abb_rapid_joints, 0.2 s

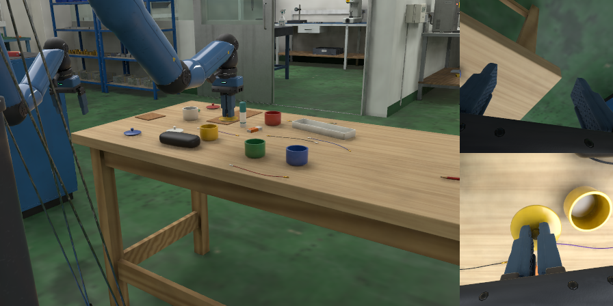R joints -1 37 69 0 -106 -1, 645 -203 104, 0 0 -100, -4 100 0, 10. L joints 18 6 117 1 -113 -4, 462 335 107, 18 4 -98, -23 97 0, 94. Torso joints 676. Base. Camera -650 -924 451, 83 46 -31, 48 -88 -3
T_ROB_R: MoveAbsJ [-1.4,37.3,68.9,-0.1,-105.9,-0.9], vmax, fine, tool0;
T_ROB_R: g_MoveTo 10.3;
T_ROB_L: MoveAbsJ [18.0,6.0,117.2,1.1,-112.9,-4.0], vmax, fine, tool0;
T_ROB_L: g_MoveTo 94.0;
Set_torso [676.2];
Set_base [0.0,0.0,0.0];

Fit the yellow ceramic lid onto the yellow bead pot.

T_ROB_R: MoveAbsJ [-6.0,38.9,68.3,-0.1,-107.2,0.8], vmax, fine, tool0;
T_ROB_R: g_MoveTo 0.0;
T_ROB_L: MoveAbsJ [18.0,6.0,117.3,1.1,-112.9,-3.9], vmax, fine, tool0;
